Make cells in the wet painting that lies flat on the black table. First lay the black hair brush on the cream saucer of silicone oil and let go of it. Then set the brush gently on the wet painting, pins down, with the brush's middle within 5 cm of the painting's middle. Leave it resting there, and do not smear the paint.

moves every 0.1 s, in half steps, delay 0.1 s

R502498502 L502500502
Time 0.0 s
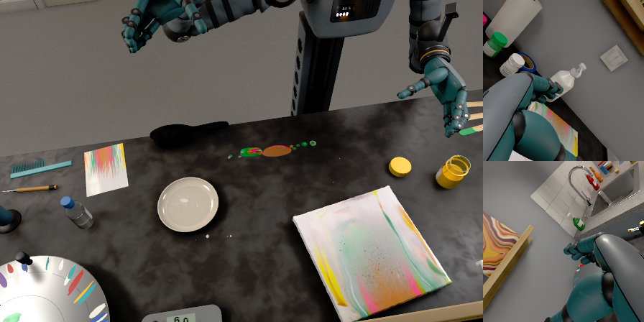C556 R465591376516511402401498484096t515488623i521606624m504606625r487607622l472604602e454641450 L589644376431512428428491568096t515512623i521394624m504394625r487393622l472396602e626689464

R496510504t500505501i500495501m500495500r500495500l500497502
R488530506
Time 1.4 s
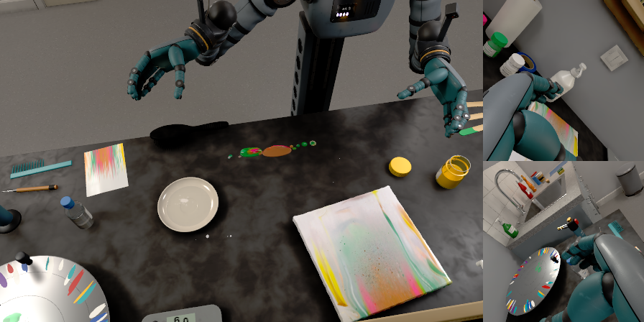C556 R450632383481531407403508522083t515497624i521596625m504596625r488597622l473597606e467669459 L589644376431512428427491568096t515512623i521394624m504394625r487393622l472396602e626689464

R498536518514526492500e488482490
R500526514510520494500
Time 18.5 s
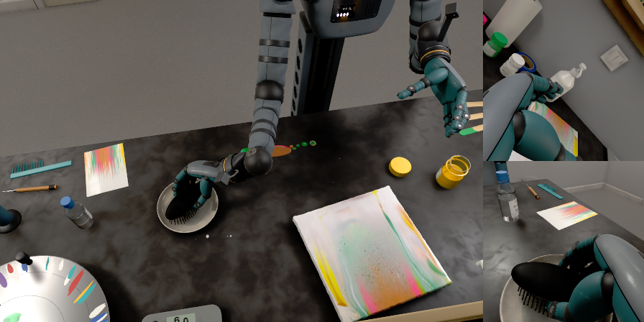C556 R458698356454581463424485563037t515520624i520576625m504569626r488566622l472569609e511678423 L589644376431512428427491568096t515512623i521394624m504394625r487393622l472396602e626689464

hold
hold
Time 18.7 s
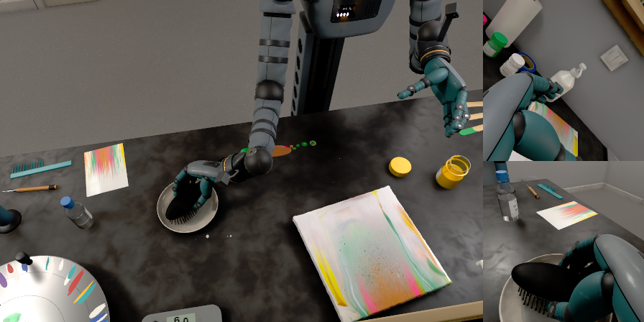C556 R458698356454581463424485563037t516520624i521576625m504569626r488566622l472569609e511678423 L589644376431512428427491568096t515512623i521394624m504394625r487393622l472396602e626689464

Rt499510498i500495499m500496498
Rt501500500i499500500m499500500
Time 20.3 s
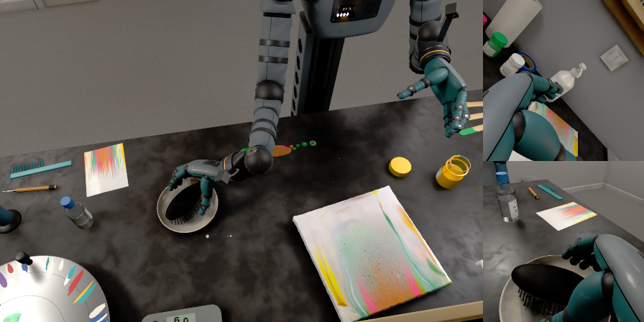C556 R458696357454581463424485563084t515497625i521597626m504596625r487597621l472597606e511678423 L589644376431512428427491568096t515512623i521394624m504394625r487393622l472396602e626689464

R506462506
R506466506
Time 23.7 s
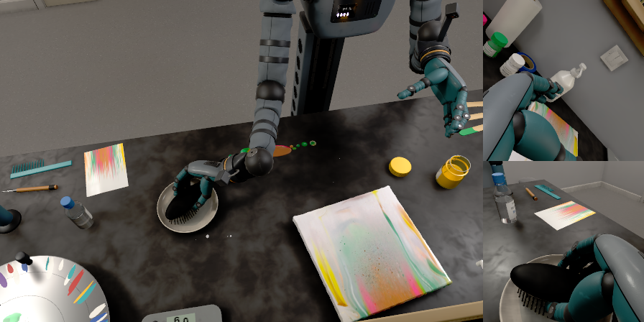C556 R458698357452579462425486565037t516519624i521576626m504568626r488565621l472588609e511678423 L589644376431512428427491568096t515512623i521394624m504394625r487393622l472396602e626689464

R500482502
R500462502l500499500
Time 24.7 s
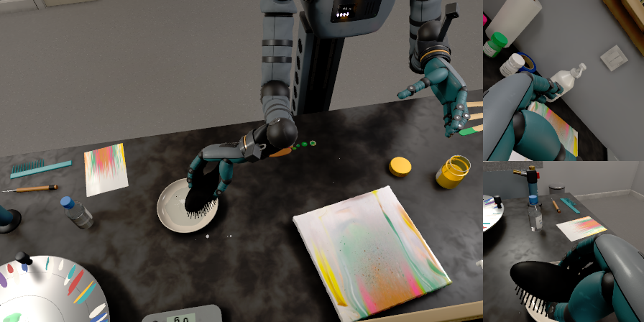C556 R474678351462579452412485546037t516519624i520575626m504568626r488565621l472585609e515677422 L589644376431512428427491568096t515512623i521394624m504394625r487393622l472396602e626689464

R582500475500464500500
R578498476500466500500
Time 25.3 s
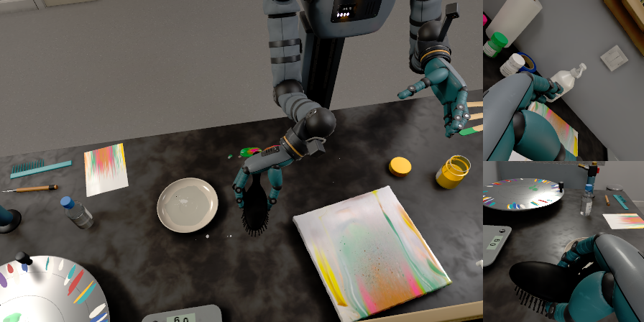C556 R502678342484580442401486507037t515519624i522575625m504567626r488565621l472584609e523679425 L589644376431512428428491568096t515512623i521394624m504394625r487393622l472396602e626689464

R572498476500464500500e484496492
R570496474500464500500e474492486
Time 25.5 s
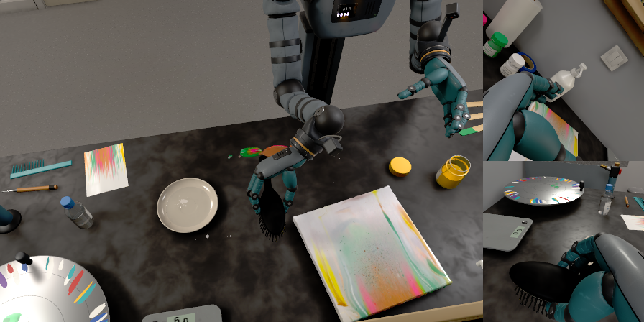C556 R510678339492580440401485494037t515519624i522575625m504567626r488565621l472584609e523679425 L589644376431512428427491568096t515512623i521394624m504394625r487393622l472396602e626689464

R572498476500466498500e474488482
R574498476500466498500e474484478
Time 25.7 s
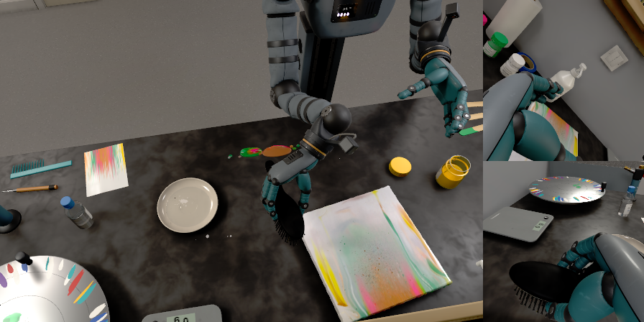C556 R519678336500580440403485480037t515519624i522575625m504567626r488565621l472584609e520679424 L589644376431512428427491568096t515512623i521394624m504394625r487393622l472396602e626689464

R576498474500464500500e474478474
R578498474500464500500e474470470
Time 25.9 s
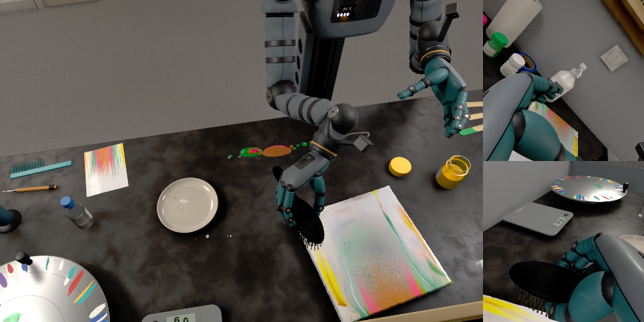C556 R527678333508580440406486468037t515519624i522575625m504567626r488565621l472584609e518677422 L589644376431512428427491568096t515512623i521394624m504394625r487393622l472396602e626689464

R582498473500464498500e478464464
R584498471500464498500e494466466
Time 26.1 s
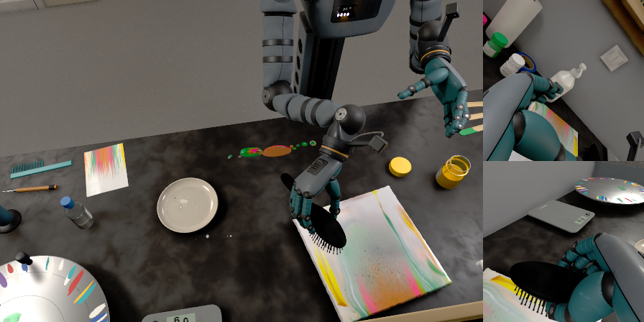C556 R536678330516580442412485455037t515519624i522575625m504567626r488565621l472584609e515674418 L589644376431512428428491568096t515512623i521394624m504394625r487393622l472396602e626689464

R586498469500466500500e518472472
R586498469500468500500e534474478
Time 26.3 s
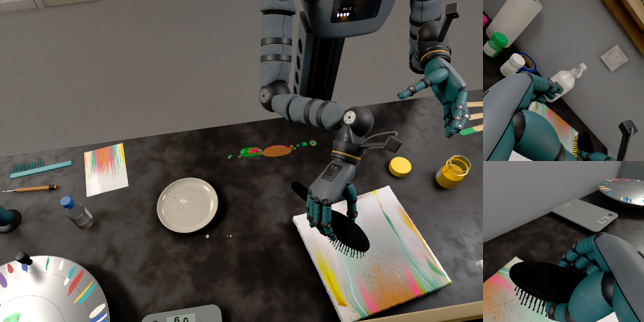C556 R546678327524580445419486444037t515519624i522575625m504567626r488565621l472584609e514670415 L589644376431512428427491568096t515512623i521394624m504394625r487393622l472396602e626689464

R582500471500472498500e540476480
R574502476500478498500e540476484
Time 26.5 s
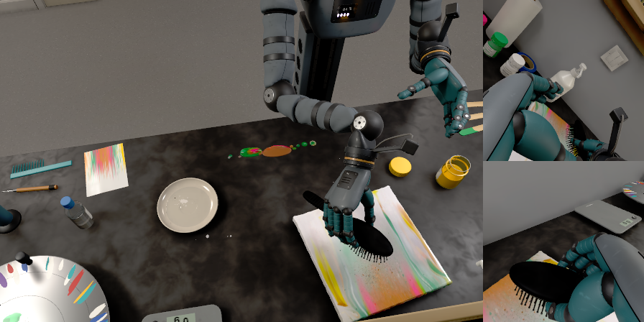C556 R556679323530580449426486434037t515519624i522575625m504567626r488565621l472584609e517667412 L589644376431512428427491568096t515512623i521394624m504394625r487393622l472396602e626689464

R558514482500486500500m500491496l500499500
R544524486498490500500
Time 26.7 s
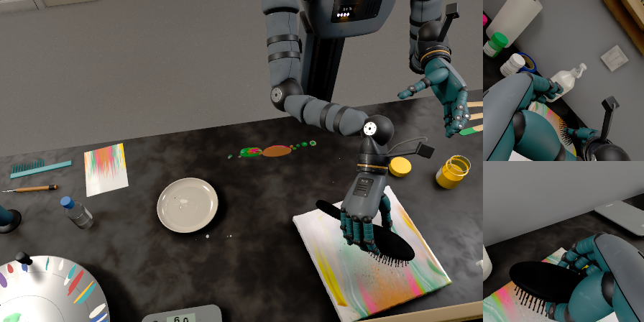C556 R564679320535580452432486428037t515519624i522575625m504567626r488565621l472584609e522665410 L589644376431512428427491568096t515512623i521394624m504394625r487393622l472396602e626689464

R526530494
R510528498
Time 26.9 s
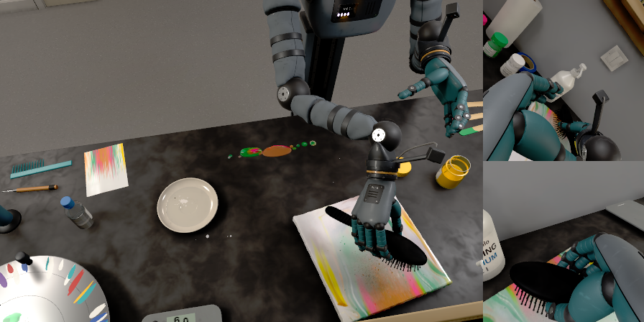C556 R570682318537580453435486425036t515519624i522574625m504567626r488565621l472583609e525664410 L589644376431512428427491568096t515512623i521394624m504394625r487393622l472396602e626689464

R502518502
hold
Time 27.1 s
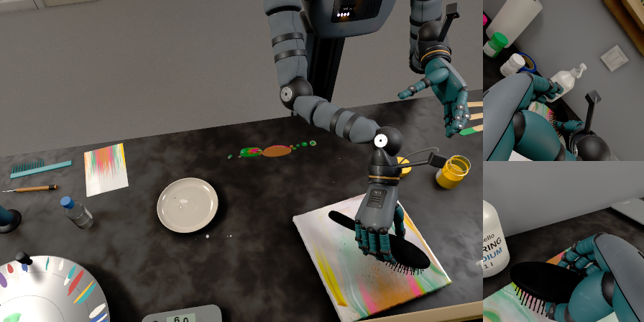C556 R571686318537580453435486425036t515519624i522574625m504567625r488565621l472583609e526664411 L589644376431512428427491568096t515512623i521394624m504394625r487393622l472396602e626689464

hold
hold
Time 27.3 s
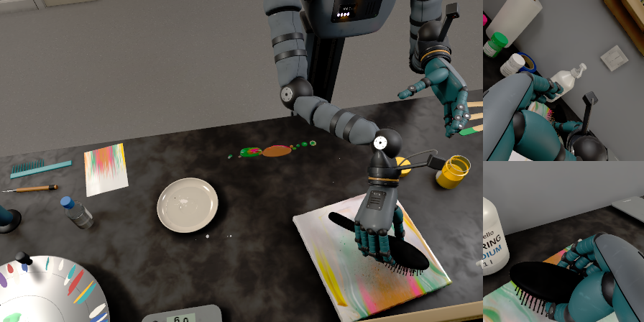C556 R571686318537580453435486425036t515519624i522574625m503567625r488565621l472583609e526665411 L589644376431512428428491568096t515512623i521394624m504394625r487393622l472396602e626689464

hold
hold
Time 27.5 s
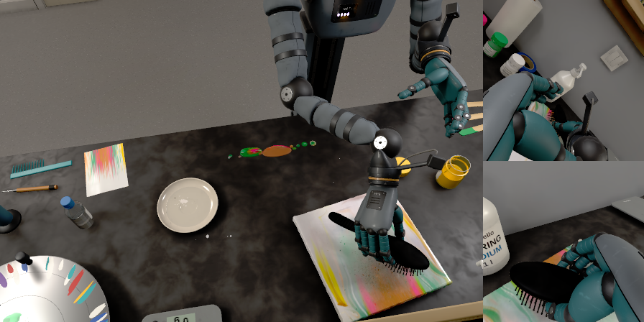C556 R571686318537580453435486425036t515519624i522574625m503567625r488565621l472583609e526665411 L589644376431512428428491568096t515512623i521394624m504394625r487393622l472396602e626689464

R496498502
hold
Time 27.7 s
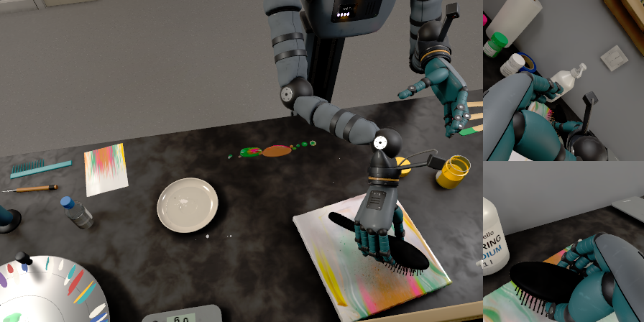C556 R571686318537580453435486425036t515519624i522574625m503567625r488565621l472583609e526665411 L589644376431512428428491568096t515512623i521394624m504394625r487393622l472396602e626689464

hold
hold
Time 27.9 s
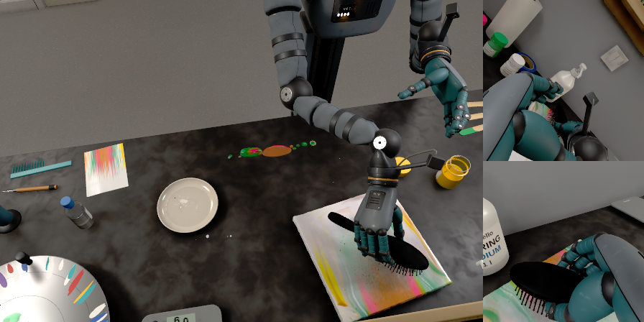C556 R571686318537580453435486425036t515519624i522574625m503567625r488565621l472583609e526665411 L589644376431512428428491568096t515512623i521394624m504394625r487393622l472396602e626689464

R498506502504500506500
R498514500510500512500
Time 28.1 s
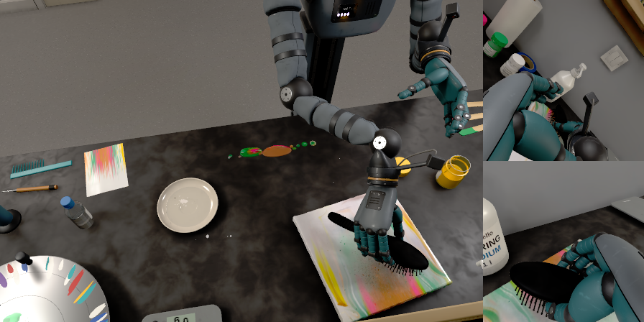C556 R571686318537580453435486425036t515519624i522574625m503567625r488565621l472583609e526665411 L589644376431512428428491568096t515512623i521394624m504394625r487393622l472396602e626689464

R500514500510500512500
R500512502508500510500
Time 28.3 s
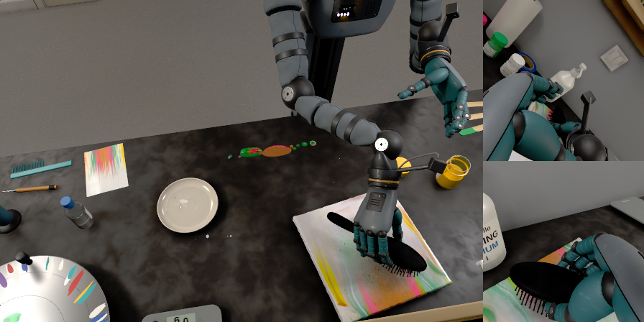C556 R570688318533583456436486425036t515519624i522574625m503567625r488565621l472583609e527663410 L589644376431512428427491568096t515512623i521394624m504394625r487393622l472396602e626689464

R500510504504500506500
R500506502
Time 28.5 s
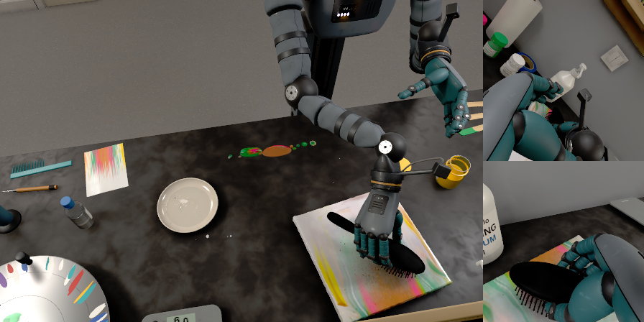C556 R570690318530586459436486424036t515519624i522574625m503567625r488565621l472583609e529662409 L589644376431512428427491568096t515512623i521394624m504394625r487393622l472396602e626689464

R498504502
R498504502
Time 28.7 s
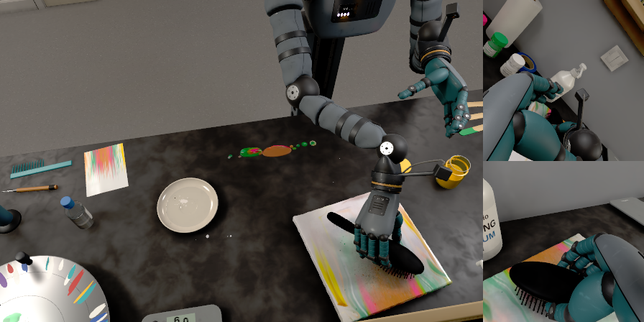C556 R570691318529586459437485424036t515519624i522574625m503567625r488565621l472583609e530662409 L589644376431512428427491568096t515512623i521394624m504394625r487393622l472396602e626689464

hold
hold
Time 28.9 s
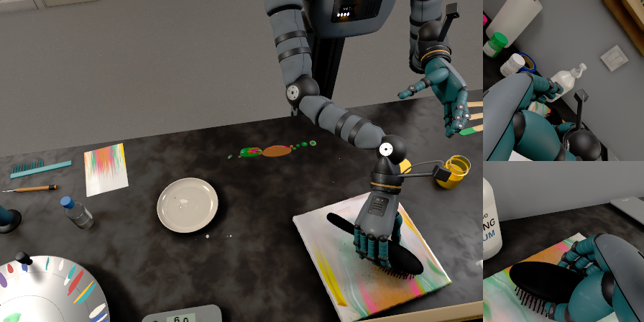C556 R570692318529586459437485424036t515519624i522574625m503567625r488565621l472583609e529662410 L589644376431512428428491568096t515512623i521394624m504394625r487393622l472396602e626689464

Rt501514498i499493499m501493498l500499500
Rt500505499i500498499m500498499
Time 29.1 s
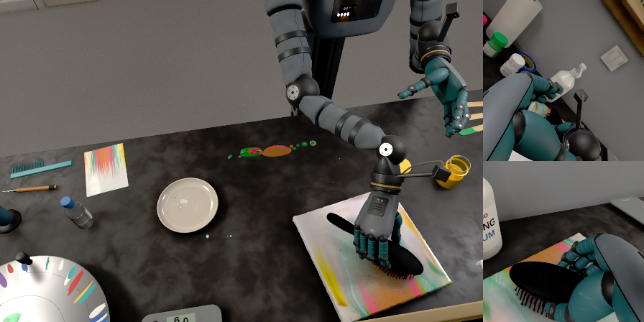C556 R570692318529586459437485424036t515519624i522574625m503567625r488565621l472583609e530662410 L589644376431512428428491568096t515512623i521394624m504394625r487393622l472396602e626689464

Rt500499500i500501500m500501500r500501500l500501500
Ri500501500m500501500r500502500l500502500
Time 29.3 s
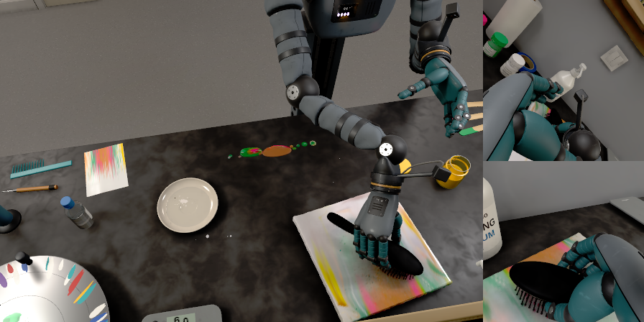C556 R570692318529586459437485424037t516518624i521575625m504567626r488565621l472582609e530662410 L589644376431512428428491568096t515512623i521394624m504394625r487393622l472396602e626689464

Rt500499500i500502500m500502500r500503500l500503500
Rt500498500i500502500m500502500r500503500l500503500
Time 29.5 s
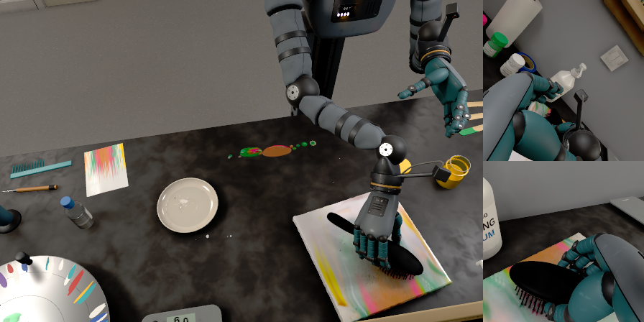C556 R570692318529586459437485424040t516517624i521576625m504569626r488566621l472583609e530662410 L589644376431512428428491568096t515512623i521394624m504394625r487393622l472396602e626689464

Rt499494500i500505500m500507500r500507500l500506500
Rt499489500i500510500m500516500r500516500l501507499
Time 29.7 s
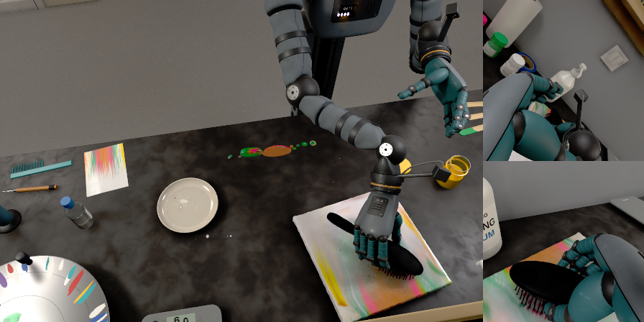C556 R570692318529586459437485424042t516516624i521577625m504570626r488568621l472586609e530662410 L589644376431512428428491568096t515512623i521394624m504394625r487393622l472396602e626689464

Rt499486500i500514500m500518500r500522500l501509497
Rt500484500i500516500m500520500r500521500l500511495
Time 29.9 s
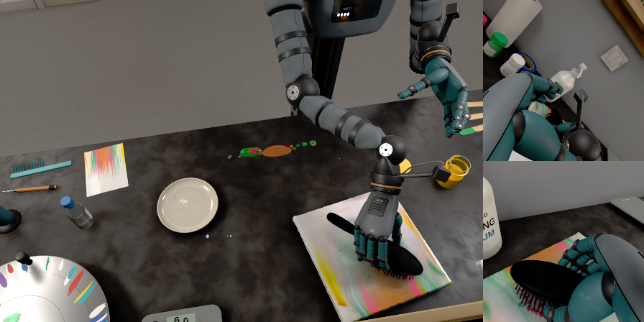C556 R570692318529586459437485424053t515511624i521582625m504577626r488575622l472591609e530662410 L589644376431512428428491568096t515512623i521394624m504394625r487393622l472396602e626689464

Rt500483499i500517499m500518499r500516499l500508496
Rt500487499i500513499m500517500r500517500l499507496
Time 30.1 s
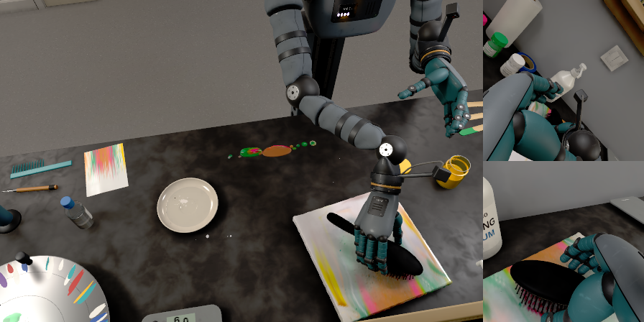C556 R570692318529586459437485424075t515501625i521593626m504590626r488590622l473596607e530662410 L589644376431512428428491568096t515512623i521394624m504394625r487393622l472396602e626689464

Rt500492499r500512500l499506497
hold
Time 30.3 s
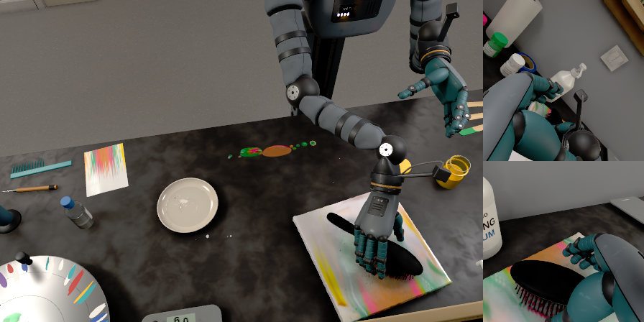C556 R570692318529586459437485424096t515491624i522604625m504602625r487600622l473599605e530662410 L589644376431512428428491568096t515512623i521394624m504394625r487393622l472396602e626689464

hold
hold
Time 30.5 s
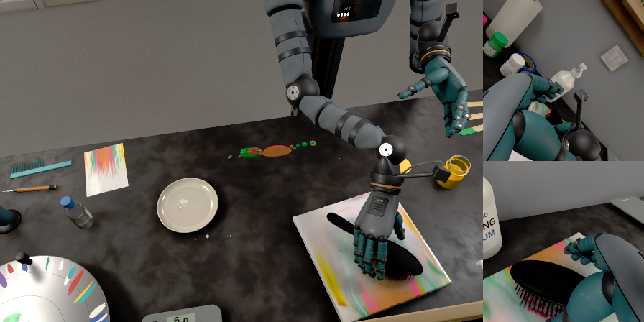C556 R570692318529586459437485424096t515488623i522606624m504606626r487607622l472603603e530662410 L589644376431512428428491568096t515512623i521394624m504394625r487393622l472396602e626689464

hold
hold
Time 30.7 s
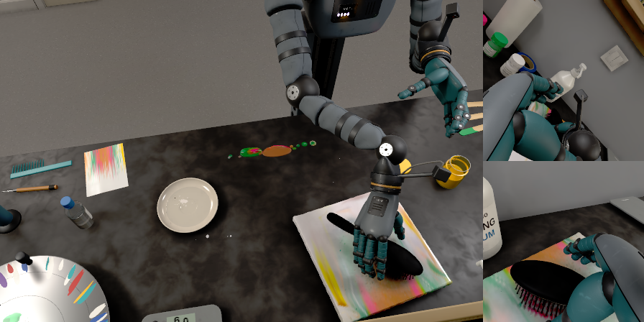C556 R570692318529586459437485424096t515488623i522606624m504607626r487607622l472604602e530662410 L589644376431512428428491568096t515512623i521394624m504394625r487393622l472396602e626689464

R498496504
R498484504
